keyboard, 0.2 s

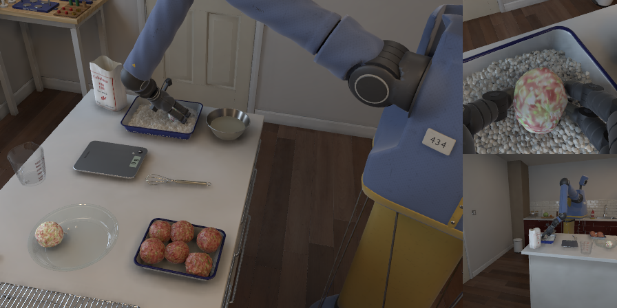R -162 952 1433, 39 77 51, 79 1 -62, 54, tips 0 -39 177, 15 37 178, -15 37 178. Base. Camera 1890, 4 62 78, 100 -6 0

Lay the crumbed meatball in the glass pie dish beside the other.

> a3 r2 w4 k7 j6 x15
